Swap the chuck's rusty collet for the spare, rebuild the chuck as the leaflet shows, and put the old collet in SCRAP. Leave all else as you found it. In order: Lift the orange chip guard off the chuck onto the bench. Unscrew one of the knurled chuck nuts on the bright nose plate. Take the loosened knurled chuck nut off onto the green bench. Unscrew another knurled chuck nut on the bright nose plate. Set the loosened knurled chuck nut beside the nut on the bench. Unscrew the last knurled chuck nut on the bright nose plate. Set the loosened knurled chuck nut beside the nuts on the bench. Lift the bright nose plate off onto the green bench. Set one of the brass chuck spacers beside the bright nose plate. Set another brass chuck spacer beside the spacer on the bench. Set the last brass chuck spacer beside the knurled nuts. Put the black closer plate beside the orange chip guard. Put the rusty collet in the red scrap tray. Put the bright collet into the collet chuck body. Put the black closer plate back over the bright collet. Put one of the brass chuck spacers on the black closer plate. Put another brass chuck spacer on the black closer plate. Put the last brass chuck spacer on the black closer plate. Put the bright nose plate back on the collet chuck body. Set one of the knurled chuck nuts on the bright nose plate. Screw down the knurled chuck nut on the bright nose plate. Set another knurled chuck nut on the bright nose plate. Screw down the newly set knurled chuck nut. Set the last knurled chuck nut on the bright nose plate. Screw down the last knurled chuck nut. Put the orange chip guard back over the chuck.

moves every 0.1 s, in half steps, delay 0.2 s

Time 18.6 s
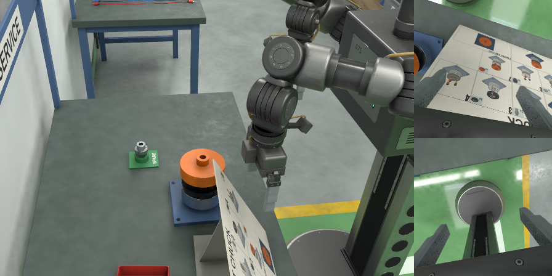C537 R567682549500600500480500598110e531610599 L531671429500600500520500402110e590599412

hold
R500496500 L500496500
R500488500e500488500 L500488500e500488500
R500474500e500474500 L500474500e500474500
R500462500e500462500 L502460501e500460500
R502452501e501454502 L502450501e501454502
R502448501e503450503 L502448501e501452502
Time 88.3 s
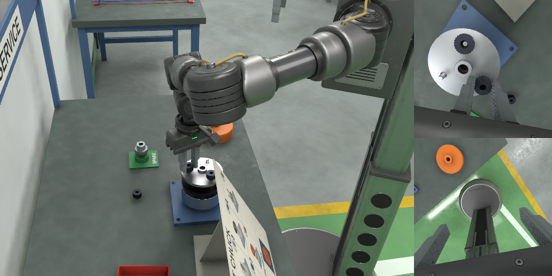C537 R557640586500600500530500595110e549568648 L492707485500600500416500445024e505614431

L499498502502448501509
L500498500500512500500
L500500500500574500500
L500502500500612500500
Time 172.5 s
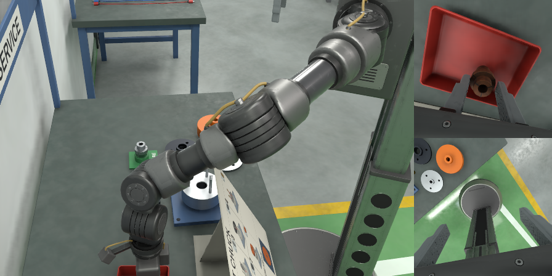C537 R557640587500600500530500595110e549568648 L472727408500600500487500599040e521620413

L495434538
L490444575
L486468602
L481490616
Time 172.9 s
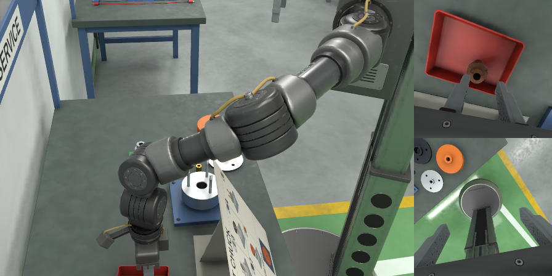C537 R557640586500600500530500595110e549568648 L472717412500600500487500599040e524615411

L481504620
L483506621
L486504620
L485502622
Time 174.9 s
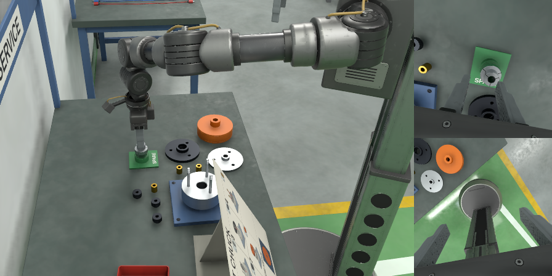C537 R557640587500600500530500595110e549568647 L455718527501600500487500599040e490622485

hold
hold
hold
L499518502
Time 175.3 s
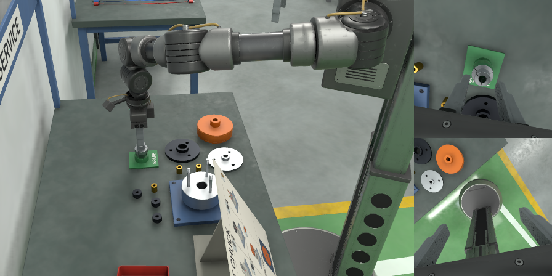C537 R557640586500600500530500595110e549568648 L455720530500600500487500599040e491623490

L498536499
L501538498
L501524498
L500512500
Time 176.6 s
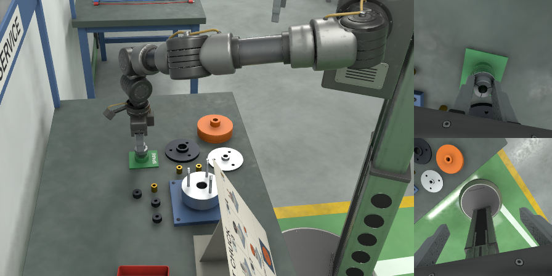C537 R557640587500600500530500595110e549568648 L454727530500600500487500599026e492628492

L502470501
L503436499
L505404494
L517390484e490424453
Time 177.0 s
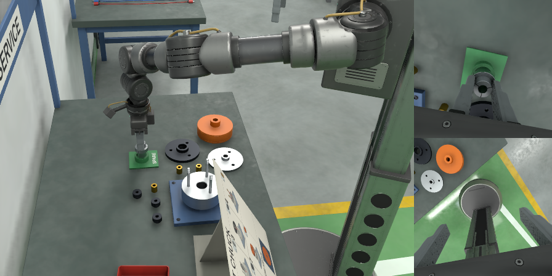C537 R557640587500600500530500595110e549568648 L455723530500600500487500599026e492627491

L530388470e493410437
L545396458e501408425
L559414442e509416418
L570426434e517426406
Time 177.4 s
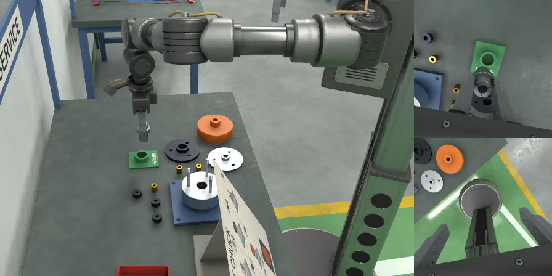C537 R557640587500600500530500595110e549568648 L458703526500600500487500599026e490613482

L575436428e523442402
L578436427e530440408
L578440427e535442415
L579440425e540450413
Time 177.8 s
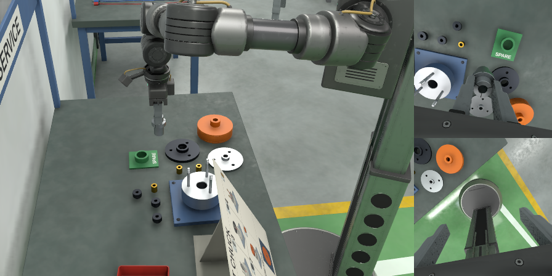C537 R557640587500600500530500595110e549568648 L472688514500600500487500599026e493598463

L581448426e542474409
L582458424
L579494425
L572532431
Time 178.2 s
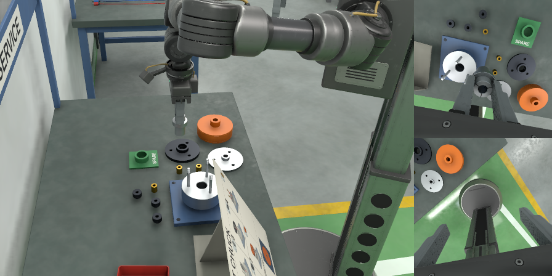C537 R557640587500600500530500595110e549568648 L485679501500600500487500599026e500589446

L551574450
L530600470
L512614488
L505612498e485566513
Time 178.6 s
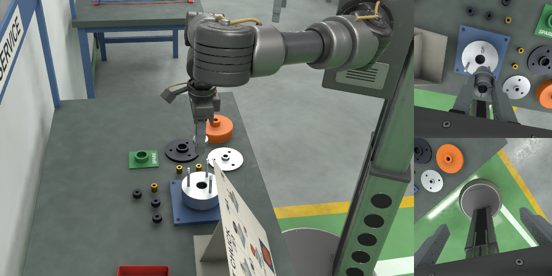C537 R557640586500600500530500595110e549568648 L500686487500600500487500599026e507594432

L502592501e487550514
L502566501
L500534500
L500512500
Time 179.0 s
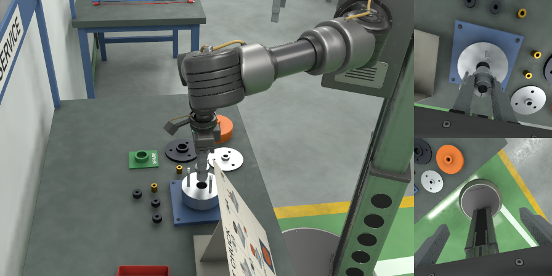C537 R557640587500600500530500595110e549568648 L501705486501600500487500599026e504607433

hold
hold
hold
L502498501
hold
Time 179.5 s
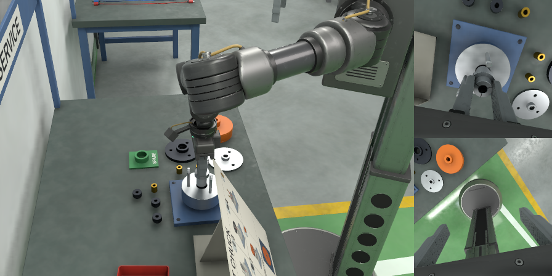C537 R557640587500600500530500595110e548568647 L501710486500600500487500599026e504610434

hold
L502498501
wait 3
L502508501
L502516501
L501514498
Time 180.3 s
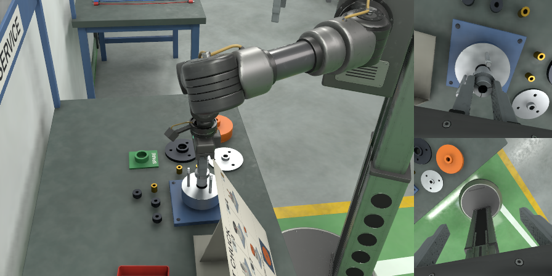C537 R557640587500600500530500595110e548568647 L501710486500600500487500599026e504610434

hold
hold
hold
L502516501
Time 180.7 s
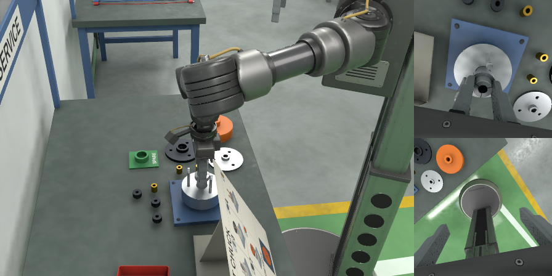C537 R557640587500600500530500595110e548568647 L501713486500600500487500599026e504612434

L502534501
L502538501
L500526500
L500512500
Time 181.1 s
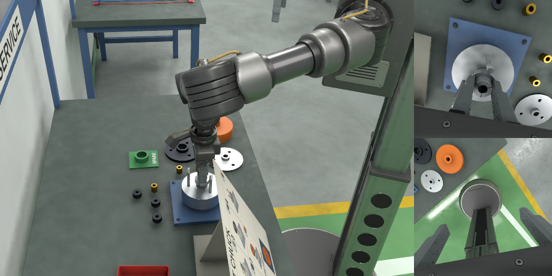C537 R557640587500600500530500595110e548568647 L501717486500600500487500599026e503614435

hold
hold
hold
hold
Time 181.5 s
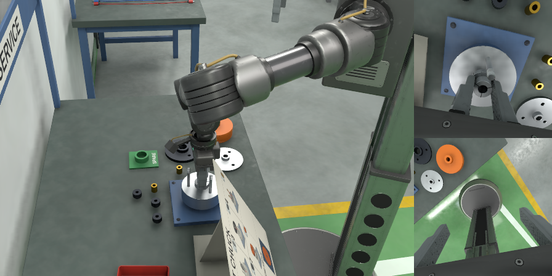C537 R557640587500600500530500595110e548568647 L501720486500600500487500599026e503617435

hold
L500502500499498502515
L500502500499498502514
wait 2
L500494500
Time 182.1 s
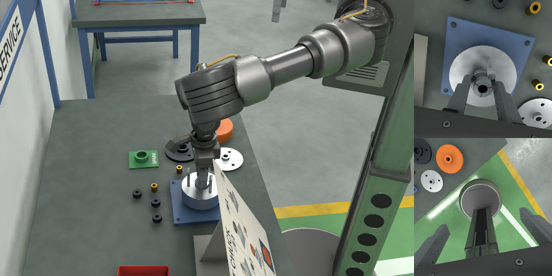C537 R557640587500600500530500595110e548568647 L501720486500600500486500599040e503617435

L502470501
L502440501500500500511
L499412502
L498398508e504432491
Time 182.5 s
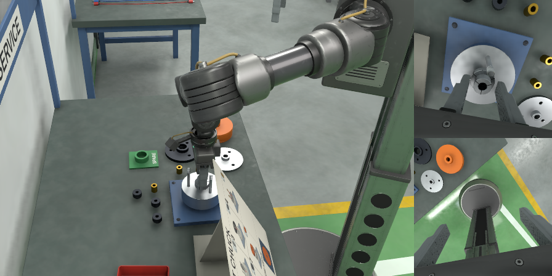C537 R557640587500600500530500595110e548568647 L501716486500600500486500599040e503616435

L492406530e490432520
L486428556
L479478579
L475524592
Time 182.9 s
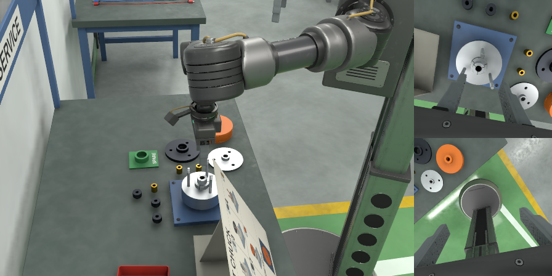C537 R557640586500600500530500595110e548568647 L500698490499600500486500599051e504604434

L475556597
L476564595
L476564591
L477564591
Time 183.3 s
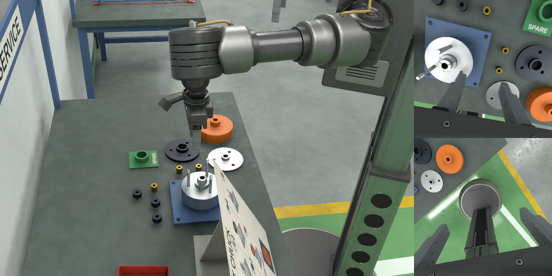C537 R557640587500600500530500595110e549568647 L495703508500600499486501599051e495605452

L477564593e486546598
L477564593e492544598
L475564592e498546599
L476564586e504546591
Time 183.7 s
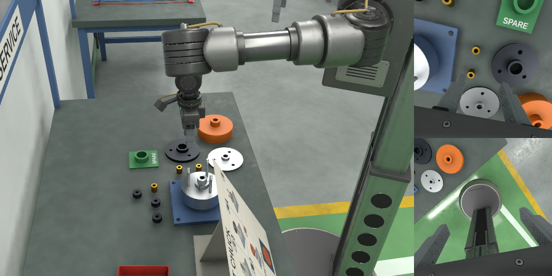C537 R557640587500600500530500595110e548567647 L491714524501600499486501599051e491615472

L483558563
L489548537
L496530513
L498512504
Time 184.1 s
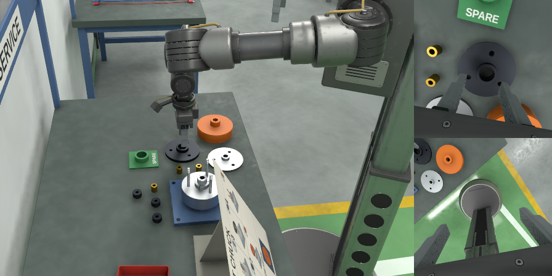C537 R557640587500600500530500595110e549568647 L487728541501600499486501599051e491624490

hold
hold
hold
hold
